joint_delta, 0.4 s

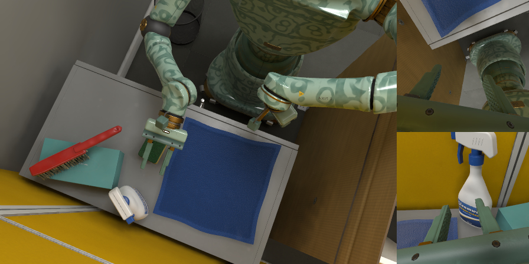R joints 45 25 -34 108 17 -74 53, 669 -188 179, 95 1 -30, 7 -98 17, 42. L joints 134 12 -121 110 146 -84 68, 397 72 167, -10 18 -98, -60 -80 -8, 70. Torso joints 267. Camera 722 -45 1134, -19 -7 -98, -37 93 1

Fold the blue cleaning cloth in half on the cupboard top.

R509604473553707513372500 L426498491461450438355460
